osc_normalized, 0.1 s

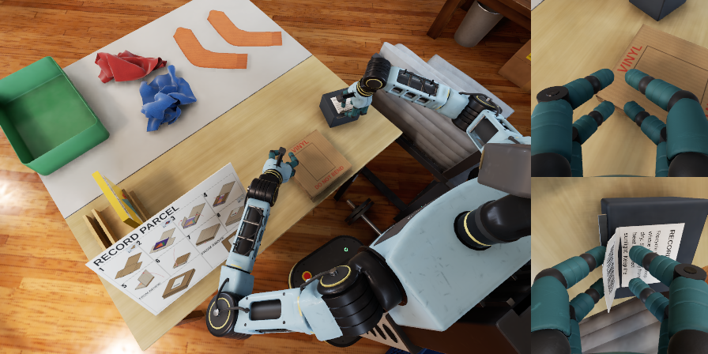R 531 -238 899, 19 -5 -98, 95 -23 19, 17, tips 19 -17 131, 19 17 132, -19 17 131, -19 -17 131. L 479 78 913, 46 -67 -59, -82 -57 0, 9, tips 18 13 131, 19 -13 131, -19 -13 131, -19 12 131. Base. Camera 149 370 1789, 33 -21 -92, -53 -85 1

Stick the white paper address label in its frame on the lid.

[-0.008, 0.001, 0.000, 0.000, 0.000, 0.000, 0.86, 0.000, 0.009, 0.000, 0.000, -0.010, 0.000, 0.000, -0.010, 0.000, 0.000, 0.010, 0.000, 0.000, 0.000, 0.000, 0.000, 0.000, 0.000, 0.83, 0.000, 0.000, 0.000, 0.000, 0.000, 0.000, 0.000, 0.000, 0.000, 0.000, 0.000, 0.000, 0.000, 0.000, 0.000]
